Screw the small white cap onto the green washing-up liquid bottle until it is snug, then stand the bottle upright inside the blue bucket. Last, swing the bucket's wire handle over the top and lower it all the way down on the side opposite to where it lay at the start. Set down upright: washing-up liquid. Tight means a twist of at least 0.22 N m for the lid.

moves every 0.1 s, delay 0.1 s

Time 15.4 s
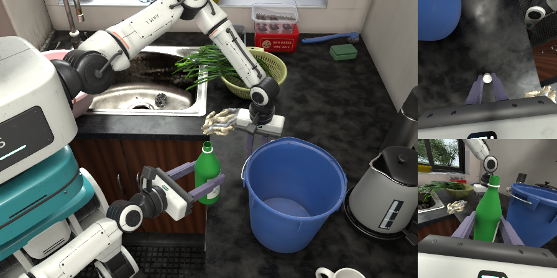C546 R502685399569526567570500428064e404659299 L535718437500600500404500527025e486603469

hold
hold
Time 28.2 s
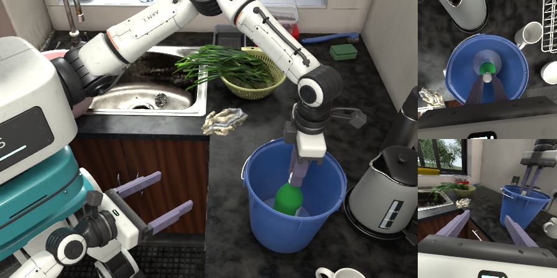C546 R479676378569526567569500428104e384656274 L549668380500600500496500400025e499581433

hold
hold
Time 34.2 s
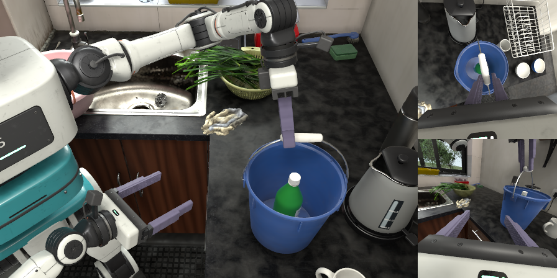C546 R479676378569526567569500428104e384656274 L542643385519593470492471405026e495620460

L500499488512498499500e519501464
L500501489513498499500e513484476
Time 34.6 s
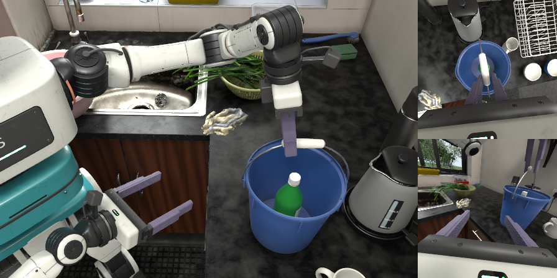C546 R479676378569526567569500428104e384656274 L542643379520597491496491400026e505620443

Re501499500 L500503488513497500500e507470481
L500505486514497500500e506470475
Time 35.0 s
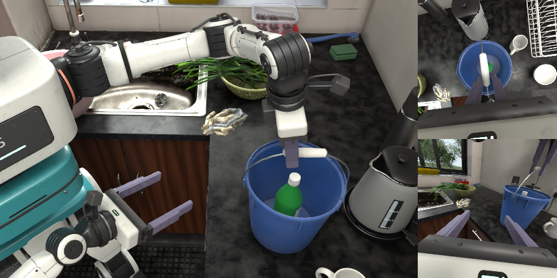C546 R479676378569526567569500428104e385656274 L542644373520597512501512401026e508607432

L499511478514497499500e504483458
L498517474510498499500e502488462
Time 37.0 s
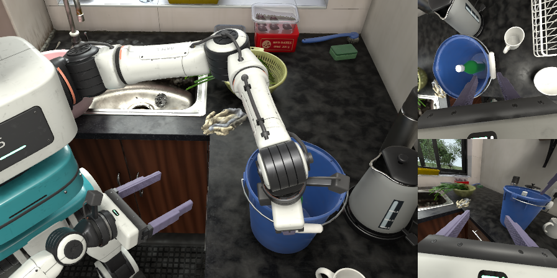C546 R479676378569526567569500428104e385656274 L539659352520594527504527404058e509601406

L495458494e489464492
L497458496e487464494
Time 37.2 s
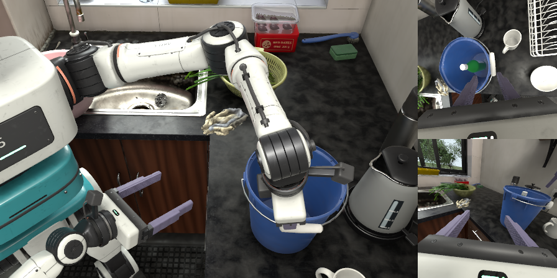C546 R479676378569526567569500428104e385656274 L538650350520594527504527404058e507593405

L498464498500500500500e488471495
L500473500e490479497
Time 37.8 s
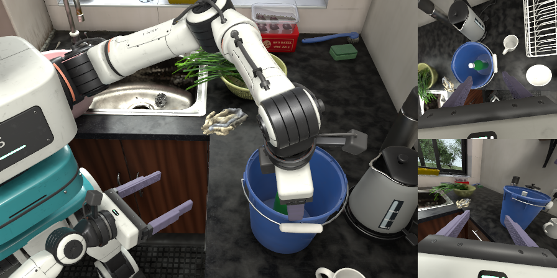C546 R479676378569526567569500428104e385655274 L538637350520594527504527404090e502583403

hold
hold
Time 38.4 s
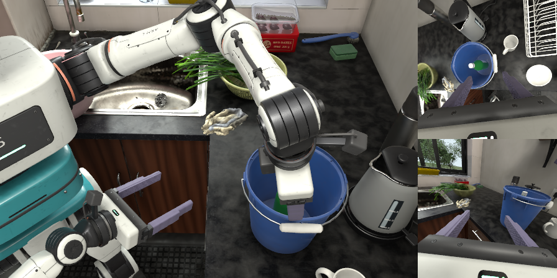C546 R479676378569526567569500428104e384656274 L538637350520594527504527404090e502583403

hold
hold
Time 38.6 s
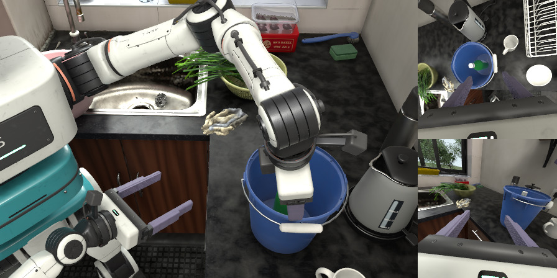C546 R479676378569526567569500428104e384656274 L538637350520594527504527404090e502583403

hold
hold
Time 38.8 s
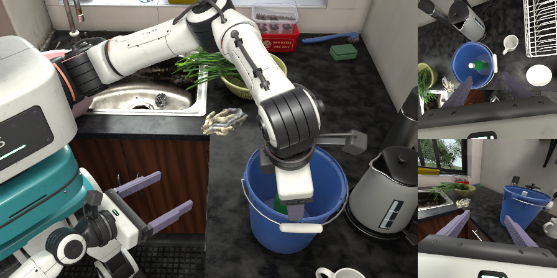C546 R479676378569526567569500428104e384656274 L538637350520594527504527404090e502583403

hold
hold
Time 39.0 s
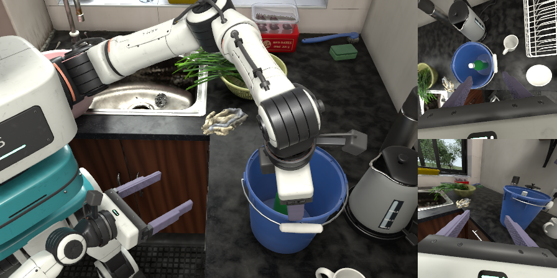C546 R479676378569526567569500428104e385656274 L538637350520594527504527404090e502583403

hold
hold
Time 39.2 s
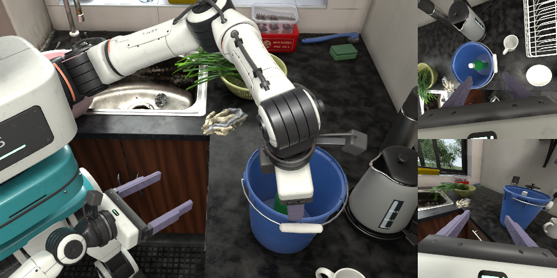C546 R479676378569526567569500428104e385656274 L538637350520594527504527404090e502583403

done
